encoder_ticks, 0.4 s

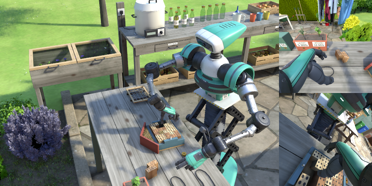R joints 82 23 -87 84 114 -94 -103, 395 -23 98, 1 1 -100, -96 29 -1, 73, tips 15 3 124, 24 91 125, 6 91 126, -10 40 66, -21 40 59. L joints 46 56 -28 73 92 -59 7, 605 351 147, 1 -58 -81, -100 -1 -1, 73, tips 15 -2 124, 24 -90 125, 6 -91 125, -10 -40 66, -21 -39 60. Torso joints 279. Base. Camera 1414 1174 1263, -48 -71 -52, -82 57 -4
2984,2315,1060,2998,3348,973,879,73,15,3,124,24,91,125,6,91,126,-10,40,66,-21,40,59,2572,2681,1726,2880,3092,1378,2127,73,15,-2,124,24,-90,125,6,-91,125,-10,-40,66,-21,-39,60,279,0,0,2048

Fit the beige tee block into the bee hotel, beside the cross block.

2982,2333,1069,3006,3343,983,863,73,15,2,124,24,91,125,6,91,126,-10,41,66,-21,39,59,2572,2681,1726,2881,3092,1378,2128,74,15,-2,124,24,-91,125,6,-90,125,-10,-40,66,-21,-39,60,279,0,0,2048
